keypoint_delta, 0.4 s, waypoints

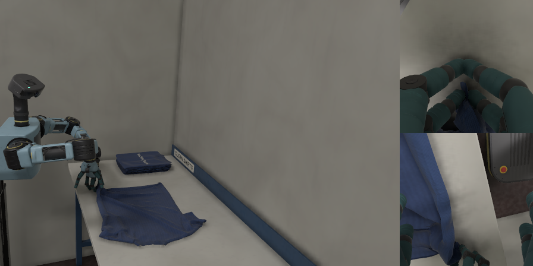R -517 825 1725, 0 100 0, -99 0 -17, 112, tips 18 -66 131, 19 66 131, -19 66 131, -19 -67 131. L -546 929 1897, 0 100 0, 40 0 92, 0, tips 19 2 131, 19 -7 132, -19 -8 133, -19 8 133. Base. Camera 1750, 2 27 96, 100 -9 0

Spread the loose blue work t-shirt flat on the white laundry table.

R500499499t500500500i500500500m500499500r500500500 L500470495502500504498500496t500473482i500540469m500541469r500459469 B500500500
